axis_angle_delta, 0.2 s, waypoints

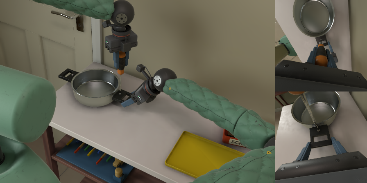R 754 108 47, -2 69 -73, 100 3 0, 66. L 753 151 203, 0 0 -100, 87 -49 0, 28. Base. Camera -202 -455 972, 68 38 -62, 51 -86 4

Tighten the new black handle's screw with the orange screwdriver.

right position: 0.0 0.0 -0.1; rotation: -0.95 -0.14 -0.29 0.2; gripper: 5.6
left position: 0.1 0.0 0.0; rotation: 0.00 0.00 1.00 28.0; gripper: 0.0
base: 0.0 0.0 0.0
